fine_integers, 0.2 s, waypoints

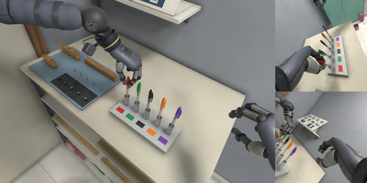R 537 -258 241, 55 49 -68, 50 46 73, 22, tips 15 28 125, 23 66 125, 7 66 126, -10 40 66, -21 39 60. L 546 78 152, 0 0 -100, -46 89 0, 3, tips 15 -36 125, 23 -54 126, 7 -53 125, -10 -40 62, -21 -39 56. Base. Camera 214 -182 553, 58 38 -72, 61 -79 8
53684,-25783,24074,10596,23887,10386,2213,1487,2841,12463,2340,6550,12547,655,6557,12562,-980,4000,6598,-2126,3925,5952,54574,7801,15220,-7518,30486,-22,254,1546,-3593,12462,2349,-5441,12558,675,-5254,12535,-973,-4003,6202,-2083,-3918,5631,0,0,0

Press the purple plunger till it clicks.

53680,-25789,24076,10596,23889,10382,2196,1498,2831,12465,2337,6555,12545,652,6562,12559,-999,3998,6584,-2100,3929,5957,54574,7798,15219,-7518,30487,-22,0,1536,-4086,12312,2351,-5147,12460,652,-5062,12459,-976,-4107,6067,-2085,-4020,5563,-7,0,-2
